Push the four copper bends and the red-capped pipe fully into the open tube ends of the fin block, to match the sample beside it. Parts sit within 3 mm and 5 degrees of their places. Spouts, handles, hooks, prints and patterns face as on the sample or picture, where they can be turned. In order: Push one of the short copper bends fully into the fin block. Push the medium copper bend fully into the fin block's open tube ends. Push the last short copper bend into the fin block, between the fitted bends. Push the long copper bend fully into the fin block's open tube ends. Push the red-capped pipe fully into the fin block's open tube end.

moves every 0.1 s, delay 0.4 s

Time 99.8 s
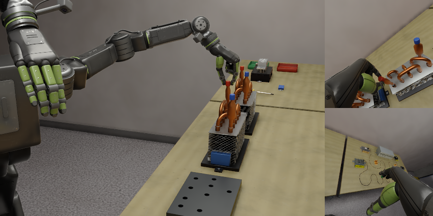C518 R444555438499600500558501419096t515488623i521606624m504606625r487607622l472604602e366527418 L560590603504600499406504534003t515465625i515439625m507455563r490457556l478458551e463559605

hold
L499497499
L499494499
hold
hold
hold
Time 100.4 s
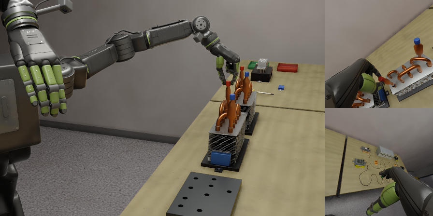C518 R444556438499600500558501419096t515488623i521606624m504606625r487607622l472604602e366527417 L560590603504600499406504534003t515465625i515439625m507455563r490457556l478458551e463559605

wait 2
L499498500500500501500
L500499501501500503500
L500500500501500503500
L500502499
L499502499
L498501500
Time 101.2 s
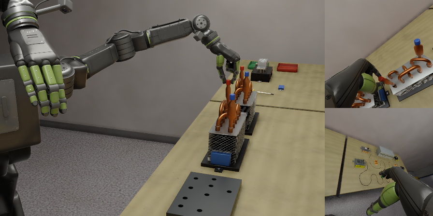C518 R444555438499600500558501419096t515488623i521606624m504606625r487607622l472604602e366527417 L560589603503600499406503534003t515465625i515439625m507455563r490457556l478458551e465558604

L498501500
hold
L499500499
hold
hold
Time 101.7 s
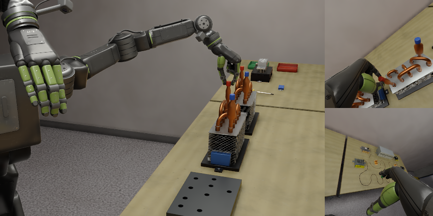C518 R444556438499600500558501419096t515488623i521606624m504606625r487607622l472604602e366527417 L560591603500600499406501534003t515465625i515439625m507455563r490457556l478458551e465559604

hold
Lt500495499i501505499
Lt500501500i500501500
Lt500502500i500498500
Lt500504500i499496500
Lt500508499i499493499m500500502r500501502l500501501
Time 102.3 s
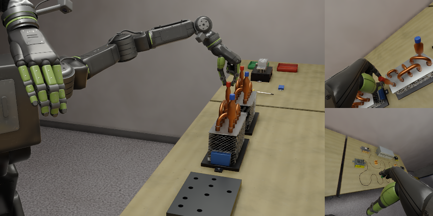C518 R444556437499600500558501419096t515488623i521606624m504606625r487607622l472604602e366527417 L560591603500600499406501534003t515465625i516439625m507455563r490457556l478458551e465559604

Lm500502506r500500504l501502505
Lt500504500i500499500m500501504r500501504l500501503
Lt500501500m500501507r500503504l501502506
L498497499r500502504
L498494499m500500505r500502504
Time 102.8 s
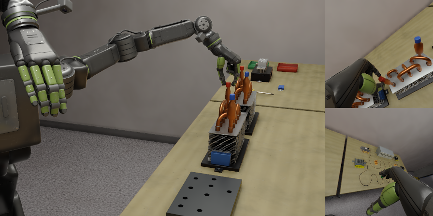C518 R444556437499600500558501419096t515488623i521606624m504606625r487607622l472604602e366527417 L560591603500600499406501534012t515471625i515433625m507455564r490458557l478458552e465559604

L499491499r500500502l500500502
L499490498m499500502r500500502
L499490497501500500500t500495500i500505500m499500502r500500502l500500501
L499489497
L500491498t500495500i500505500
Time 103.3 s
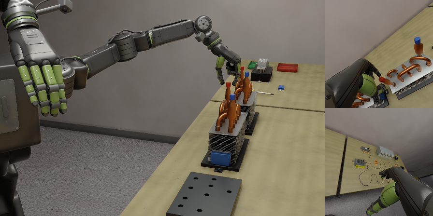C518 R444556438499600500558501419096t515488623i521606624m504606625r487607622l472604602e366527417 L560590603500600499406501534013t515473624i515433625m507457572r490460564l479461558e465558603

L499496499t500495500i500506500
L499500499t500496500i501505500
L499501499t500496500i501506500
Lt500495500i501506500
L499500499t500495500i500506500
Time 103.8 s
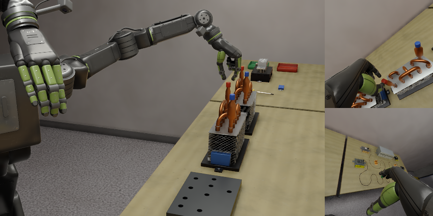C518 R444556437499600500558501419096t515488623i521606624m504606625r487607622l472604602e366527417 L561586602500600500406500534005t515468624i515439626m506457574r490460566l479461559e466557602

L498501499t500495500i500506500
L498502499t500495500
L499503500t500497499i501505499
L499504500t500495498i501506498m500500498r500499498l500500498
L499505500m501500497r500500497
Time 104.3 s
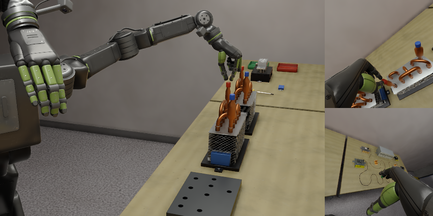C518 R444556438499600500558501419096t515488623i521606624m504606625r487607622l472604602e366527417 L561587602500600500406500534000t515461625i516447626m506457574r490460566l479461559e466557603

L498507500t501492497i502510497l501500497
L499510500t501488496i502513496m500500497r500500497
L500513501m500500497r500500497l501499497
L500514501m500500497
L499516501m500500497r500500497l500499498
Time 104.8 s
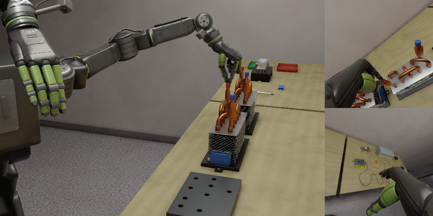C518 R444555437499600500558501419096t515488623i521606624m504606625r487607622l472604602e366527417 L561589602501600500406501534000t515460624i517449625m507456572r490460563l479461557e466558603

L501518502m500500497l500500498
L503520502m500500497r500499497l500500498
Lm500500497l500499498
Lm500500497
Lm500499498r499499499l500499499
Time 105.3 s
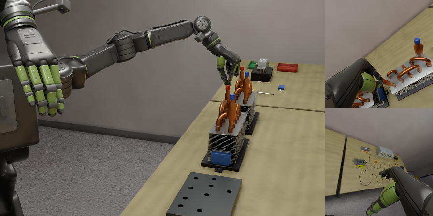C518 R443555437500600501558501419096t515488623i521606624m504606625r487607622l472604602e366527418 L560591602502600499406502533000t514459624i517449625m506456568r491460560l479460554e465560604

Lm500499498r499499499l500499499
L503520501
L503518501
L503512500r500499499
L503505499
L502495498
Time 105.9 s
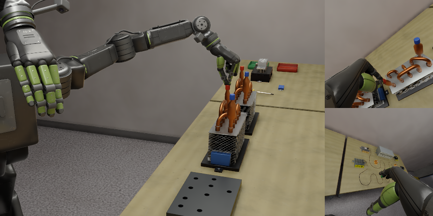C518 R443555437500600501558501419096t515488623i521606624m504606625r487607622l472604602e366527418 L560591602503600499406503533000t514458624i517449625m506455563r490458557l478458551e466560604

L497486497t502491497i502510497m500500501r500499500
L492478496t502500499i500498500m500501505r500501504l501501503
L481473496t501510500i498486501m500502508r500502508l501502507
L471472496t501514500i497480501m500500507r500501506l500502505
L471478497i498485500m500500506r500501503
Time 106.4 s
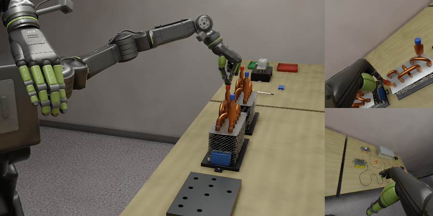C518 R445556438499600500558501419096t515488623i521606624m504606625r487607622l472604602e366527418 L561588602500600500406500534000t514460624i517451625m506455563r490457556l478458551e466558603

L479486498m500500504r500500502l500500502
L488494499t500502500m500500502r500500502
L495498499m500500502r500500502
Lr500500502l500500501
hold
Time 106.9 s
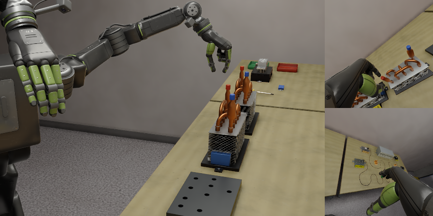C518 R444555438499600500558501419096t515488623i521606624m504606625r487607622l472604602e366527417 L549577601501600501406501533014t515474624i515433625m507457573r490460564l478460558e456554608

hold
Ll501501501
hold
hold
hold
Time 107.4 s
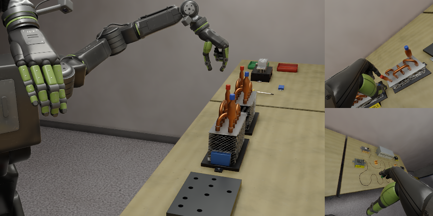C518 R444555437499600500558501419096t515488623i521606624m504606625r487607622l472604602e366527417 L548577601500600500406500534014t515474624i515432625m507457575r490459566l478460559e455554608

hold
hold
hold
hold
hold
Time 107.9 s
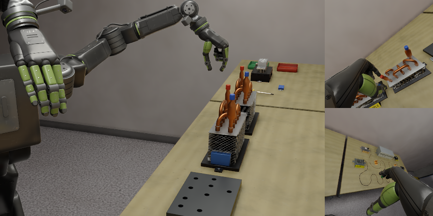C518 R444555438499600500558501419096t515488623i521606624m504606625r487607622l472604602e366527417 L548577601500600500406500534014t515474624i515432625m507457575r490459566l479461560e455554608

hold
hold
hold
hold
hold
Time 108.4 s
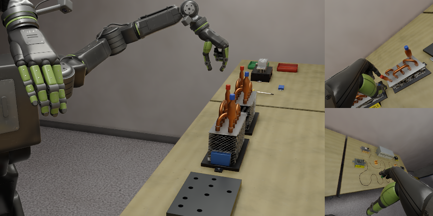C518 R444555438499600500558501419096t515488623i521606624m504606625r487607622l472604602e366527417 L548577601500600500406500534014t515474624i515432625m507457575r490459566l479461560e455554608

done
